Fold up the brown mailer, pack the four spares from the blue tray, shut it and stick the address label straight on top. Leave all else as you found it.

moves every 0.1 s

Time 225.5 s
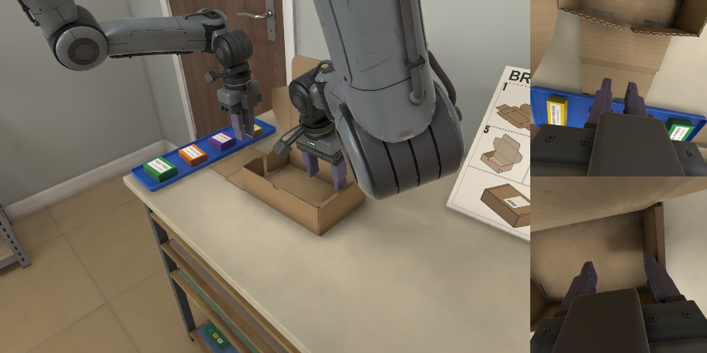C534 R523623421513598513568500427064e526546331 L478618466502600499426500433020e406543439

R503542498 L473532529506506505500
R513522486 L487518514
R520506480
R522502478 L502501498501500500500
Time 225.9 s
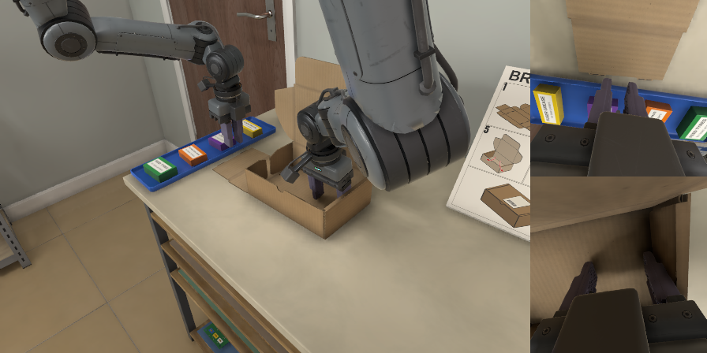C534 R527637417512598512568501426064e528545330 L469628476496600505422500437020e401540444

R517502483
R507505492
R502507499
R500509501
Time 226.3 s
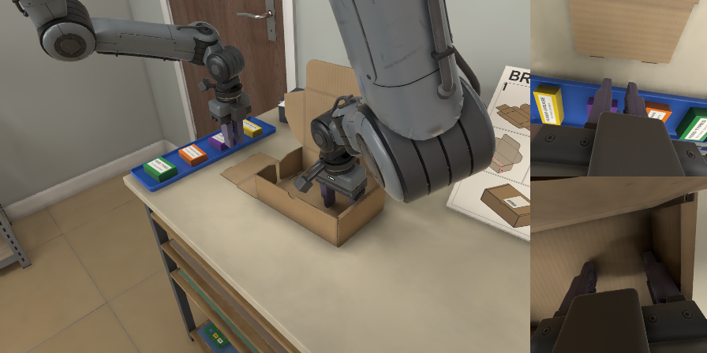C534 R531639413512598512568501426064e530545326 L469628476496600506422501438020e401540444

R500510501
hold
hold
hold
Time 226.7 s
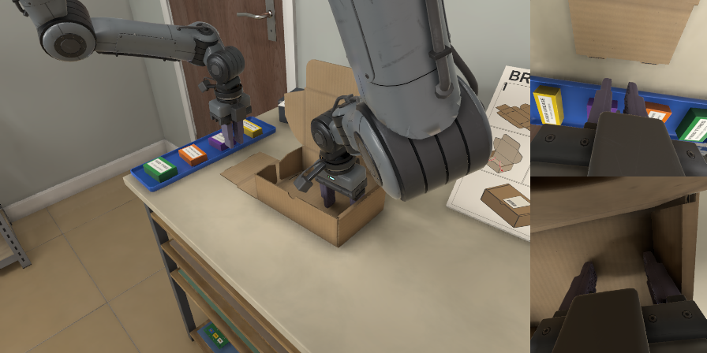C534 R531639413512599511568500426064e530545327 L469628475496600506422501438020e401540444

hold
L499499502
hold
L499499502
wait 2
